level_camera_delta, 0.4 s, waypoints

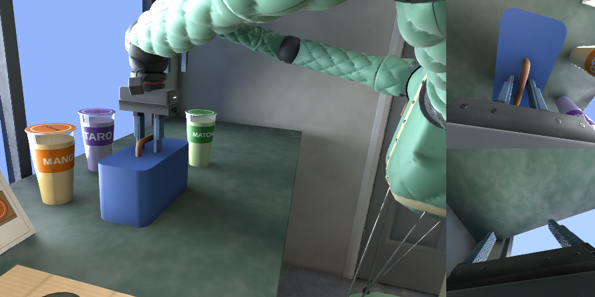R -173 73 1247, 0 100 0, -40 0 -92, 110. L -145 200 654, 0 100 0, -96 0 27, 30. Camera 327, 2 29 96, 100 -6 0

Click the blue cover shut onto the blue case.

R500500500 L501480500500500500540
